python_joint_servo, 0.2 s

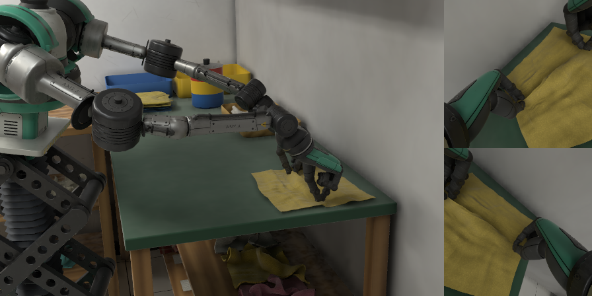R joints 70 30 -60 53 66 -50 -2, 701 -220 14, -2 4 -100, 95 32 -1, 0, tips 15 45 123, 17 55 124, 7 45 63, -10 42 56, -22 42 51. L joints 80 3 -85 52 41 -59 64, 669 -39 14, 1 -4 -100, -100 -4 -1, 2, tips 15 -32 123, 20 -46 124, 4 -51 124, -13 -47 122, -28 -49 109. Torso joints 222. Base. Camera 497 -1432 533, -1 95 -31, 100 -1 -4
right.servo_j([1.216, 0.532, -1.039, 0.932, 1.147, -0.869, -0.036])
right.gripper.move(0.000)
right.move_thumb(0.015, 0.045, 0.123)
right.move_index(0.017, 0.055, 0.124)
right.move_middle(0.007, 0.045, 0.063)
right.move_ring(-0.010, 0.042, 0.056)
right.move_little(-0.022, 0.042, 0.051)
left.servo_j([1.393, 0.053, -1.492, 0.907, 0.708, -1.024, 1.125])
left.gripper.move(0.002)
left.move_thumb(0.015, -0.032, 0.123)
left.move_index(0.020, -0.046, 0.124)
left.move_middle(0.004, -0.051, 0.124)
left.move_ring(-0.013, -0.047, 0.122)
left.move_little(-0.028, -0.049, 0.109)
torso.move(0.222)
base.move(0.000, 0.000, 0.000)

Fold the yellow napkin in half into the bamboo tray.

right.servo_j([1.218, 0.529, -1.039, 0.929, 1.145, -0.871, -0.035])
right.move_thumb(0.016, 0.053, 0.120)
right.move_index(0.018, 0.049, 0.122)
right.move_ring(-0.010, 0.044, 0.056)
right.move_little(-0.021, 0.041, 0.051)
left.servo_j([1.392, 0.056, -1.491, 0.911, 0.707, -1.027, 1.126])
left.gripper.move(0.001)
left.move_thumb(0.016, -0.040, 0.121)
left.move_index(0.020, -0.042, 0.123)
left.move_middle(0.004, -0.052, 0.124)
left.move_little(-0.028, -0.050, 0.109)
